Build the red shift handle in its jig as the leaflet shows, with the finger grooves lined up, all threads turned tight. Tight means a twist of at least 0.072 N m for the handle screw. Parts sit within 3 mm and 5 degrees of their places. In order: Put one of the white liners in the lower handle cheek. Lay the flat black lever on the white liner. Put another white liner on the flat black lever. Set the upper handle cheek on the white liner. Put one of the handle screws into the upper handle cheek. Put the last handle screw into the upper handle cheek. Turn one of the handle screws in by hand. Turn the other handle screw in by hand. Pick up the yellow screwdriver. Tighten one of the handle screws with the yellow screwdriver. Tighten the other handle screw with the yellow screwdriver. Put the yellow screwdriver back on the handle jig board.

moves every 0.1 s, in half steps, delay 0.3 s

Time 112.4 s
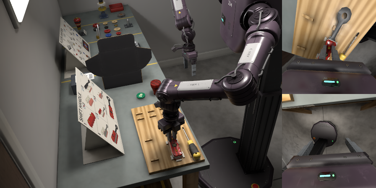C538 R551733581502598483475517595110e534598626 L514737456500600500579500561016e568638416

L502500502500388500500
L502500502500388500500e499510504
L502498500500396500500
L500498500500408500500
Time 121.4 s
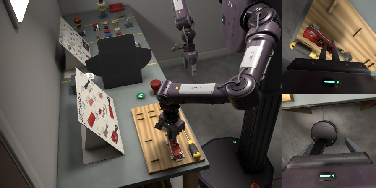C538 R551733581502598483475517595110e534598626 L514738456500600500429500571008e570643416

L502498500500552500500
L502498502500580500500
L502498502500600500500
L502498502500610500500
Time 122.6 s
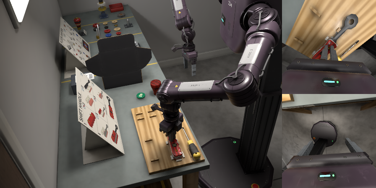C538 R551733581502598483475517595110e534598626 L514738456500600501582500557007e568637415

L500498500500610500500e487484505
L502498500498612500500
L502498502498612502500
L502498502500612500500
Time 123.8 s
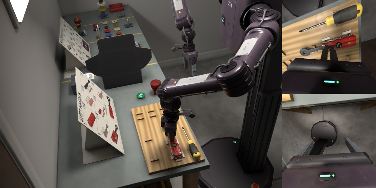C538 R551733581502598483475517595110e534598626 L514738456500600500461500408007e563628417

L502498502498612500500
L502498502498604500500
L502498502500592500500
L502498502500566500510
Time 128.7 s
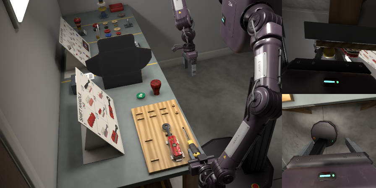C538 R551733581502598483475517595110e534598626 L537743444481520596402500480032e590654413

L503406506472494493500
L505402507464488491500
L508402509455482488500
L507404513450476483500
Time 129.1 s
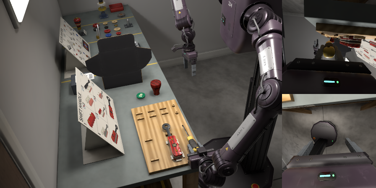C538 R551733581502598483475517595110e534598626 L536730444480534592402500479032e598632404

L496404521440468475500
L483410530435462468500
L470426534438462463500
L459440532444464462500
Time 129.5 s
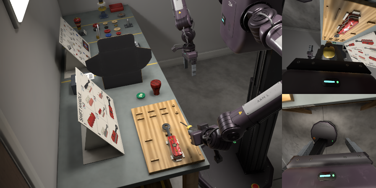C538 R552733581502598483475517595110e534598626 L537709446473567569407501463032e621614404

L461460522460474473500
L472478514478482484500
L484488511487486488500
L490490512490488490500e432504505
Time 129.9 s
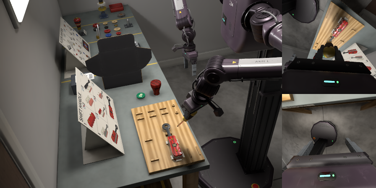C538 R552733582501598483475517595110e534598626 L531695451480594528420501440032e612617403

L488490513490488490500e431488510
Re500500498 L485492515489488488500e429470514
L482494512489488488500e430456520
Re502500502 L481488506487486488500e437450521
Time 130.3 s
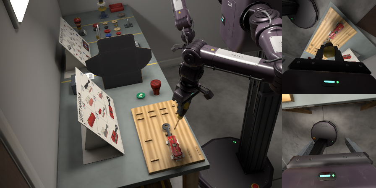C538 R551733581501598483475517595110e533597625 L526691454488599512429500430032e592620404

L485488509489468488500e438452526
L488494513491438487500e437448535
L486496513493418487500e442442538
L485496509496410491500e458446535
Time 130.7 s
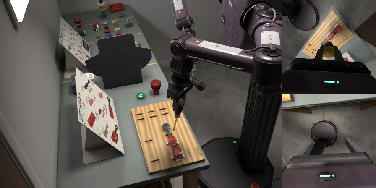C538 R551733581502598483475517595110e534597625 L522690455496600504435501424032e581612407

L489498506498410492500e474466523
L493500503501410494500e484492511
L492502502503410495500e494508501
L494502499503410495500e499514496
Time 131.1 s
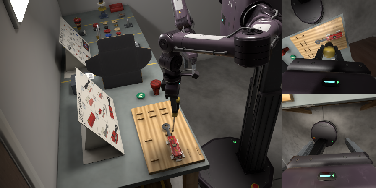C538 R551733582502598483475517595110e534597625 L518689458506600499495500400032e569599415

L495500497503410495500
L495500497502410498500
L498502498502408500500
L498502498502408500500e518512488
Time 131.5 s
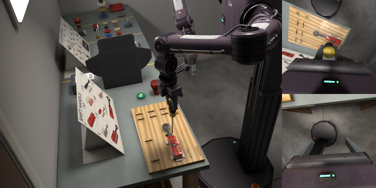C538 R551733581502598483475517595110e534597625 L516690458508600505553500415032e569601414

L500502498504410499500
L500500498502410500500
L502500498502410500500
L502500498502410500500
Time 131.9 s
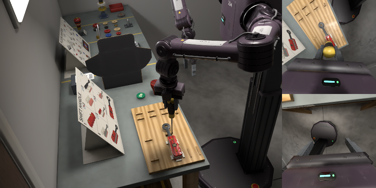C538 R551733581502598483475517595110e534597625 L515691457502599512598500478032e575605410

L502502500502410500500e513506493
L502502502502408500500
L504502501500408500500
L504502501500410500500
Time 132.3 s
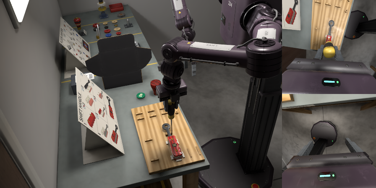C538 R551733581502598483475517595110e534597625 L514691456495599513593500537032e579608408

L502502502500412502500e491496504
L503500504500412502500
L503502504502430500500
L504508501502456500500
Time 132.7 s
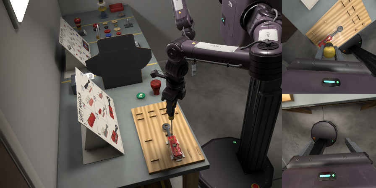C538 R551733581502598483475517595110e534597625 L515692456487599505539500592032e580609408

L502506500500478500500
L502502502
hold
hold
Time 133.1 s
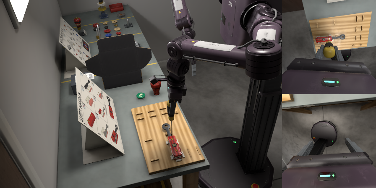C538 R551733581502598483475517595110e534597625 L515694456485599499495500600032e578610408

hold
L502508500
L502518500
L504518499
L504514499500498500500
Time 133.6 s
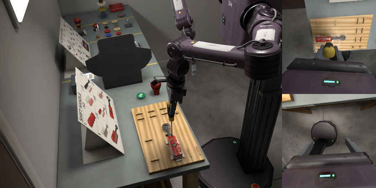C538 R551733581502598483475517595110e534597625 L515694456485599499494500600032e578610408

L502512502
L502510502500504500500
L502508500500530500500
L502508500500556500500e509498496
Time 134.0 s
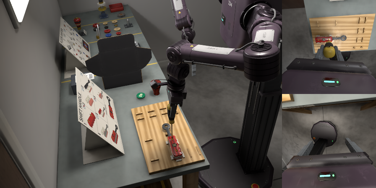C538 R551733581502598483475517595110e534597625 L515698456486599499493500600032e577611408

L502506498500574500500e511494496
L502506498500586500500
L502506500500590500500
L504506499500590500500
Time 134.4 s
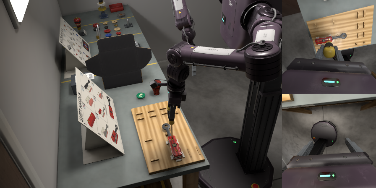C538 R551733582501598482475517595110e534598625 L515699456486599502515500599032e578611408

L504506499498590502500
L504506499498590502500e485490507
L502506500498590500500
L502506500498590500500
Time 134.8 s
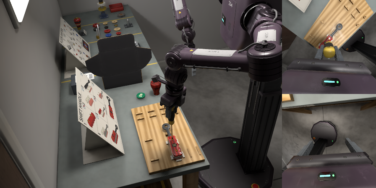C538 R551733581502598483475517595110e534597625 L514699456491599511573499569032e580611408

L502506500498592500500
L502506500498592500500e465484519
L502506500498590500500
L504506499498590502500
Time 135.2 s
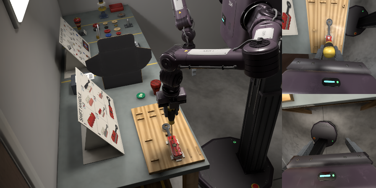C538 R551733581502598483475517595110e534597625 L514699456500599515600500499032e574608410

L504506499498592502500e464482525
L502506500498592500500
L502506500498590500500
L504506499498592502500
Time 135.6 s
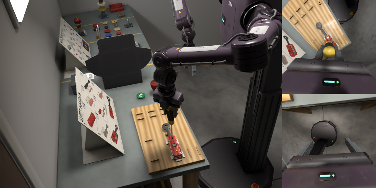C538 R551733582502598483475517595110e534597625 L514699456509599511577500436032e568604414

L504506499500592502500e474480525
L502506500498592500500
L504506501498592500500
L504506499500590502500
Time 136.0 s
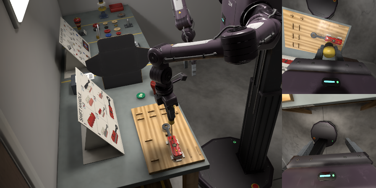C538 R551733582502598482475517595110e534597625 L514699456514599504527500404032e563601418

L504506499500582502500
L504506499500570500500e491484514
L502506500500544500500
hold
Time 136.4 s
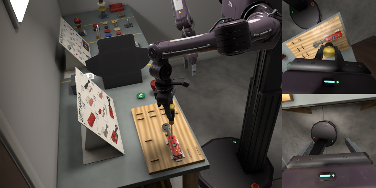C538 R551733582502598482475517595110e534597625 L514699456513599493454500411032e559596423

hold
hold
hold
L504504499500492502500
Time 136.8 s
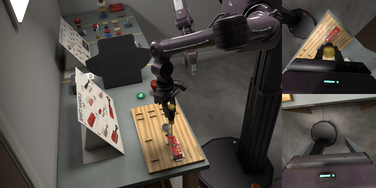C538 R551733582502598482475517595110e534597625 L514699456511599490434500425032e559594424

L504504499500482502500
L502504500500486500500
L502500500
L504488499500498502500
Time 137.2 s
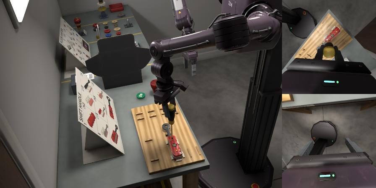C538 R551733582502598482475517595110e534597625 L514699456511599491439500421032e559595424

L504474497500490502500
L504470491500460500500
L508474486500428498500
L507482482500412500500
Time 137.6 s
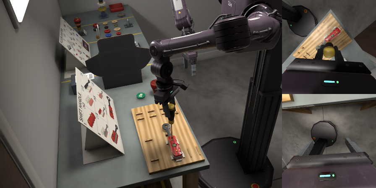C538 R551733581502598483475517595110e534597625 L514697456511599492441500419032e560595423

L504492481500410500500e517514482
L507498482500410500500e522514479
L507498482500408500500e524518479
L507498484500408500500e528522476
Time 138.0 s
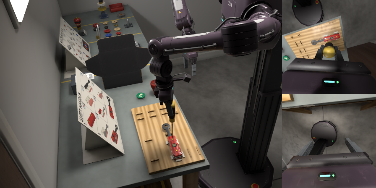C538 R551733581502598483475517595110e534597625 L515693452514599500501500400032e565597418

L507498484500410500500e528522478
L507498482500410500500e531520480
L507498482500408500500e537520479
L507498484500408500500e537520481
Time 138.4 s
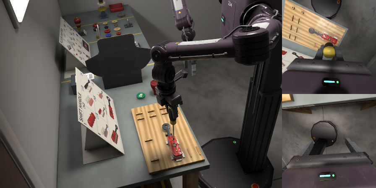C538 R551733581502598483475517595110e534597625 L516693449512599508559500419032e571600414

L507498484500410500500e535520483
L505498485500408500500e534518485
L506498487500408500500e530518488
L508498486500410500500e529516490
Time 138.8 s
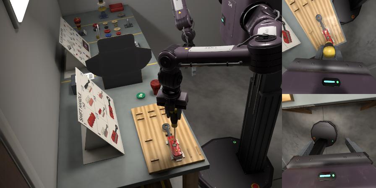C538 R551733581502598483475517595110e534597625 L517693444502599514599500485032e582606407

L508500486500412500500
L506502489500428500500
L506506491502446500500
L504504497500472500500
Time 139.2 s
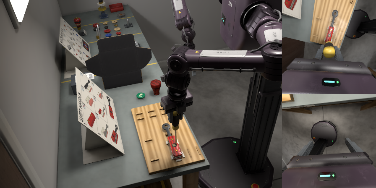C538 R551733581502598483475517595110e534597625 L518693441492599512586500552032e590610405

L502500502500492500500
hold
L502498502500500500500
hold
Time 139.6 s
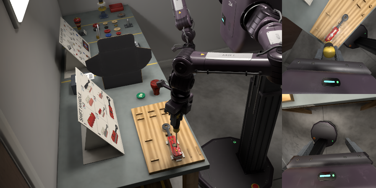C538 R551733581502598483475517595110e534597625 L518694439490599510570500572032e592612404

hold
L502506502500498500500
L500516500
L500518500500498500500
L502514502
L502512502
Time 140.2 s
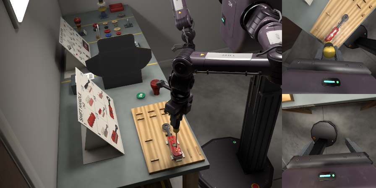C538 R551733581502598483475517595110e534597625 L518695439490599510569500572032e592612404

L502510502500504502500
L502506502500530500500
L502504502498560500500
L500504500498580500500e475484507
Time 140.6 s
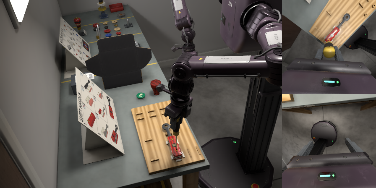C538 R551733581502598483475517595110e534597625 L518698439490599510569499573032e591612404

L500504500500592500500
L502504500500596500500
L502504502498596502500
L502504502498594502500e460480516
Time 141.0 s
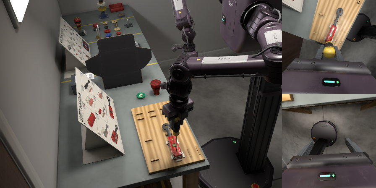C538 R551733581502598483475517595110e534597625 L518699439494599513591500541032e589611405

L502504502498596500500
L502504502498596500500
L502504500500594500500
L502504500500596502500e465478521
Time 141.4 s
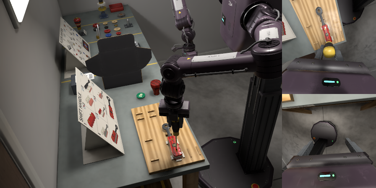C538 R551733581502598483475517595110e534597625 L517699439506599513592500462032e579606408

L504504501498596502500
L504504501498596502500
L502504502500596500500
L502504500500596500500e477480519
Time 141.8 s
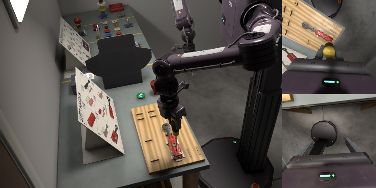C538 R551733581502598483475517595110e534597625 L517699439513599508552500414032e574603411

L502504500500596502500
L504504501500596502500e493498505
L504504501500596502500
L504504499500596502500
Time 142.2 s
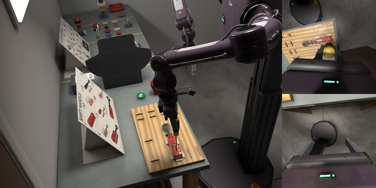C538 R551733582502598483475517595110e534597625 L517699440515599497482500402032e569599415

L502504500500596500500
L502504500500596500500e512512489
L502504500500594500500
L504504499500588502500e521522484
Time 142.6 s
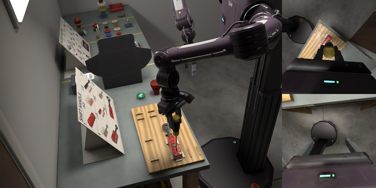C538 R551733582502598483475517595110e534597625 L517699440509599488421500438032e569597415

L504504499500576502500
L504504499500546502500
L502504500
hold
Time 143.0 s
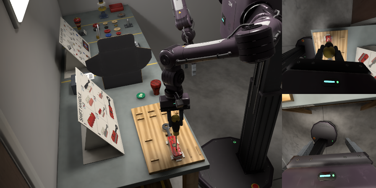C538 R551733582502598482475517595110e534597625 L518699440498599485400500509032e575600411

L500504500500502500500
hold
hold
hold
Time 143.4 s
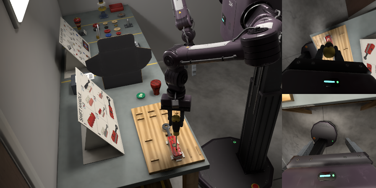C538 R551733581502598483475517595110e534597625 L518699440497599486402500522032e575600411

L502504500500518502500
L502504500500534502500
L502504500500540500500
L502504500500538500500e512520489
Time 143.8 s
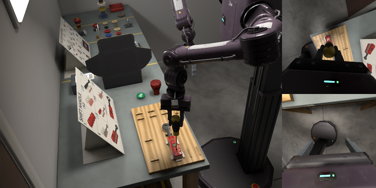C538 R551733582502598483475517595110e534597625 L518699440496599486403500523032e575600411

L502504500500524502500
hold
hold
hold
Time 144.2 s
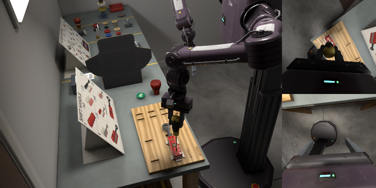C538 R551733582502598483475517595110e534597625 L518699440493599487412500547032e578602410

hold
L502502502500492500500
L502502502500482500500
hold
L502498500500496502500
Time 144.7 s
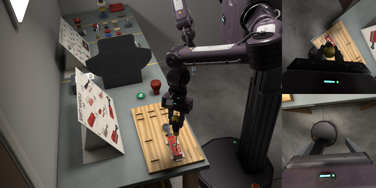C538 R551733581502598483475517595110e534597625 L518699440493599487412500548032e579603409

L504486499
L502470500504498499500
L500462498517490493500
L499468496534482487500
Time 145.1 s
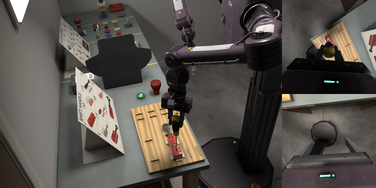C538 R551733581502598483475517595110e534597625 L518699440494599487409500541032e578603409

L503492493552474484500
L509522492562470482500
L519542492566470485500
L532552498567468489500
